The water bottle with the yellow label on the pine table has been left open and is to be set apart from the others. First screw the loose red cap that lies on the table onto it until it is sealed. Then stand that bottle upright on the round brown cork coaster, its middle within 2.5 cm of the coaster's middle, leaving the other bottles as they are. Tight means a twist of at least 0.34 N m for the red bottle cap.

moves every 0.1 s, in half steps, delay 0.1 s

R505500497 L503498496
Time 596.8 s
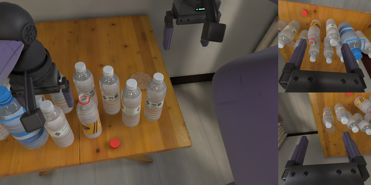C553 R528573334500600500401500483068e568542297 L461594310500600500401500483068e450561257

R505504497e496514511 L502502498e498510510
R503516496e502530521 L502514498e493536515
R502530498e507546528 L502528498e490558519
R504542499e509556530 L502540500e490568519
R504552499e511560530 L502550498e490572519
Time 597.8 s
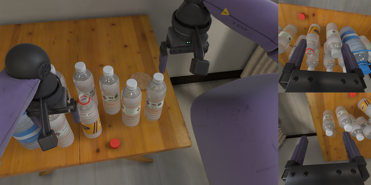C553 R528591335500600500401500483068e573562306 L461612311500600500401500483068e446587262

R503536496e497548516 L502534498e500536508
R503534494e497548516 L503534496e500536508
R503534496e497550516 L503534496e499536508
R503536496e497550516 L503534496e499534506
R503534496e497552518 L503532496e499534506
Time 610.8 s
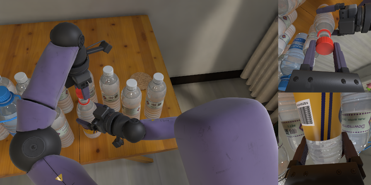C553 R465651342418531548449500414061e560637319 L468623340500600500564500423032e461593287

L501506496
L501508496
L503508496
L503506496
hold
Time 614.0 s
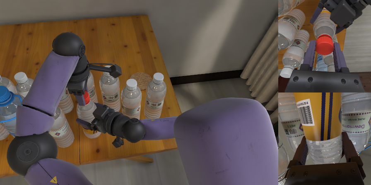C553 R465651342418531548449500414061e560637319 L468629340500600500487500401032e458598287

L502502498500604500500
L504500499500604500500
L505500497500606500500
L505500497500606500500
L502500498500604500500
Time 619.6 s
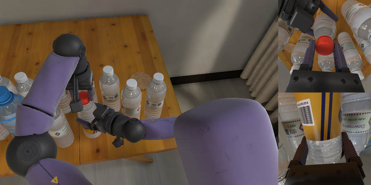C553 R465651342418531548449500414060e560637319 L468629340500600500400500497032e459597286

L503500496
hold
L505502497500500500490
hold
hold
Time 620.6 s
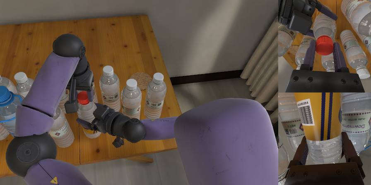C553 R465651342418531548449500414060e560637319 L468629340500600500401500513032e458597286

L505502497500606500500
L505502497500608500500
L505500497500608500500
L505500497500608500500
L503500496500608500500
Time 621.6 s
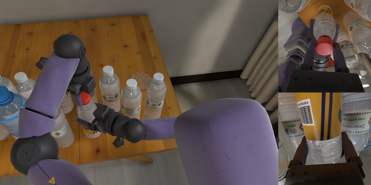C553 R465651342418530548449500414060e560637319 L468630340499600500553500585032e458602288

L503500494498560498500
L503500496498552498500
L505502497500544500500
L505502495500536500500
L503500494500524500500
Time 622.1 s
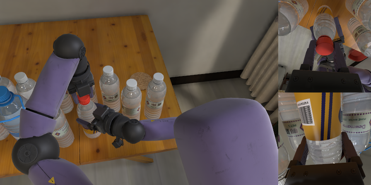C553 R465651342419531550448500415060e560637319 L468630340499600500588500547032e458603288

hold
hold
L503500496498508500517
hold
L503500494500506500500
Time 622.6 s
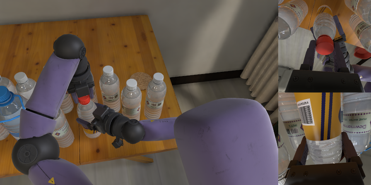C553 R465651342419531550447500415060e560637319 L468630340500600500592500540033e458603289

hold
L503498496
L503490496502500500500
L505476495506500503500e505482497
R502494498 L507456487511500506500e502468488
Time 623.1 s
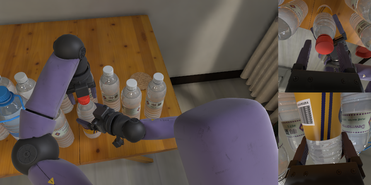C553 R465651342418531548449500414060e560637319 L468629340500600501592500538049e457603288

R505490497 L510438479517500507500e499464475
R514480488502496500500 L517436464521502508500e493458460
R528472479502492502500 L522442449523500508500e488462447
R549474466500484502500 L521456453517500505500e488478455
R569478456500478500500 L516474468511500504500
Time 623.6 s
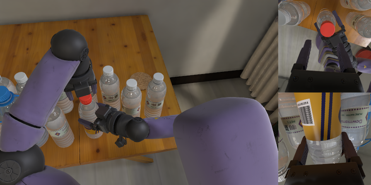C553 R468648340416531546452500412060e564636321 L471614332493598517592500538049e455593277

R579486456502474500500 L509488485
R583494459502472502500
R586498465502472502500 L503498496
R588498474502474500500
R590498486502476500500e596452487
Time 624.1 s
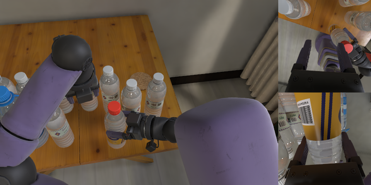C553 R490645329408531524474500403060e589633324 L473611328491597522592500538049e454591274

R592498499502478500500
R592498511500484500500
R590496519500490500500
R588496529
R587496537502502502500
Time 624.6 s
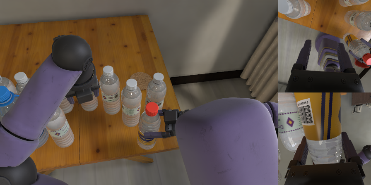C553 R515646329405531508492499400060e613616317 L473611328491597522592500538049e454592274

R583496546502506502500
R577496557500510500500
R566496569500512500500e513492486
R555496577502514500500e507510497
R541498585500518500500e494518511
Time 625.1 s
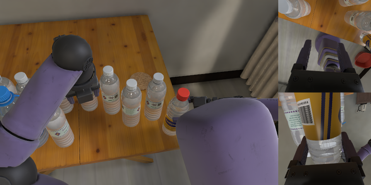C553 R536645344406530513486500401060e622605308 L473611328491597522592500538049e454592274

R526498590500520500500e486524520
R507496593502520500500e469524533
R491496594500522500500
R473496589500524500500
R460494584500526500500
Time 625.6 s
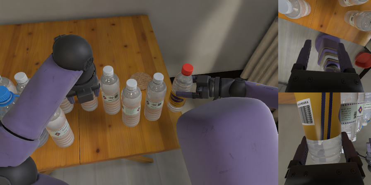C553 R541646369409530529469500405060e617610314 L473611328491597522592500538049e454591274

R449494576500526500500
R440494568500526500500
R436494561500526500500
R434494557500526500500
R438496549500524500500
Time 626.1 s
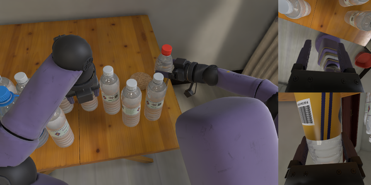C553 R526646391418531549448500414060e597613324 L473611328491597522592500538049e454591273

R446500539500520500500
R458500529500516502500
R468500518502514502500
R480498510502510500500
R489496502
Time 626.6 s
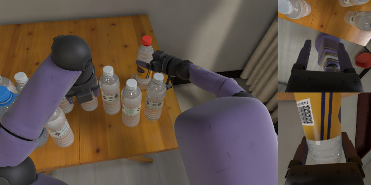C553 R511647402428531562435499424060e574618325 L472611328491597522592500538049e454591273

R497494495
R503494493502502500500
hold
hold
hold
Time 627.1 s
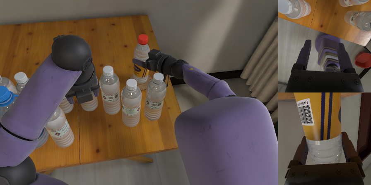C553 R509647404429531564433500426060e568620324 L473611328491597522592500538049e454591273

R506498489
R507500487
R508504487
R508506489
R506506489
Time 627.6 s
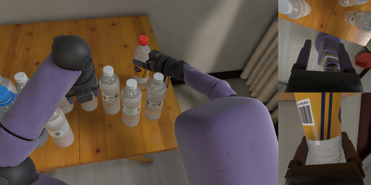C553 R509648403430531564433500426060e570620324 L473611328491597522592500538049e454591273

R504504489
R506506491
R504496491
R504496491
hold
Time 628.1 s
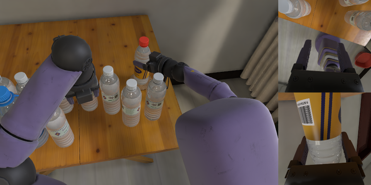C553 R509649403429530564433500426060e570621324 L473611328491597522592500538049e454591274

hold
hold
hold
R505498493500500500510
hold
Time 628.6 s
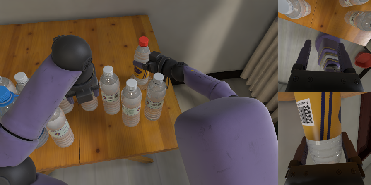C553 R509649403429531564433500426060e570620324 L473611328491597522592500538049e454591273

hold
hold
R508500489
R515502483500502500500
R526500472
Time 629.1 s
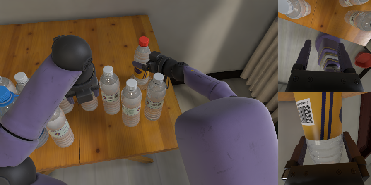C553 R510649403429531564433500426068e570621325 L473611328491597522592500538049e454591274

R540498459
R556494449
R572486454
R580480466
R581474479
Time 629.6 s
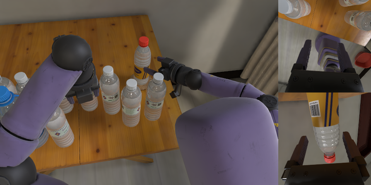C553 R522648394430530565432500427068e595619325 L473611328491597522592500538049e454591274

R576472488
R556480492
R536488494
R517494497
hold
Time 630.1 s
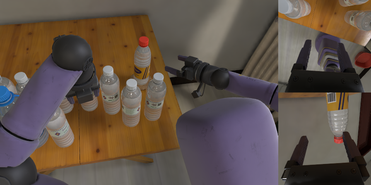C553 R539642391430530565432500427068e609612319 L473611328491597522592500538049e454591274

hold
hold
R501498496
hold
hold
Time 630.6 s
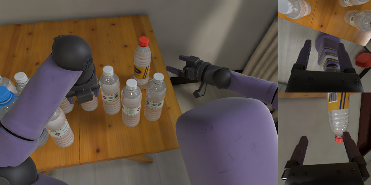C553 R539642391430531564432500426068e609612319 L473611328491597522592500538049e454591274

hold
hold
hold
hold
hold
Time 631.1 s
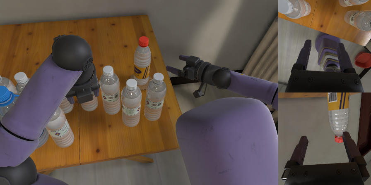C553 R539642391430531564432500426068e609612319 L473611328491597522592500538049e454591274

done
